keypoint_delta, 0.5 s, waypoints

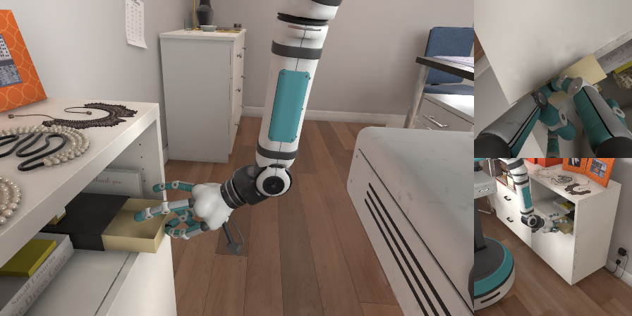R -129 421 522, -82 57 7, -57 -82 5, 123, tips 0 28 100, 9 -2 148, 53 73 147, -53 73 147, -9 -2 148. Camera 946, 1 44 90, 100 -3 0

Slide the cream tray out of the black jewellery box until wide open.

R523501499503504499498496499t500500501i481503488l519502488
